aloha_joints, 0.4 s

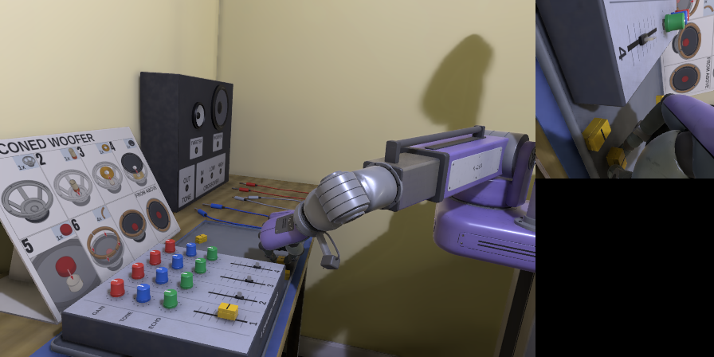R joints -65 85 110 -48 -89 37, 420 451 18, 11 -64 -76, 96 28 -9, 0, tips 15 38 121, 16 62 122, 7 35 84, -8 31 77, -18 32 68. Torso joints 561. Camera 172 1071 332, 42 -88 -22, -89 -44 7
[-1.142, 1.490, 0.110, -0.846, -1.551, 0.639, 0.00, 0.015, 0.038, 0.121, 0.016, 0.062, 0.122, 0.007, 0.035, 0.084, -0.008, 0.031, 0.077, -0.018, 0.032, 0.068, 0.561]

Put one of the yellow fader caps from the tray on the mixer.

[-1.145, 1.510, 0.107, -0.848, -1.550, 0.611, 0.00, 0.017, 0.055, 0.115, 0.019, 0.042, 0.116, 0.007, 0.033, 0.078, -0.008, 0.029, 0.071, -0.016, 0.030, 0.062, 0.561]
